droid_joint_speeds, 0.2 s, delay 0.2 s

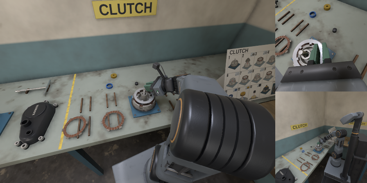R joints 40 -10 136 69 59 60, 401 -93 99, 70 45 -55, 58 -81 7, 11. Torso joints 292. Base. Head -23 46. Camera 14 134 521, 64 -28 -72, -39 -92 0

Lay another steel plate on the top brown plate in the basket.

[0.00, 0.05, 0.07, 0.06, -0.04, -0.12, 1.00, 0.000, 0.000, 0.000, 0.00, 0.00, 0.00]
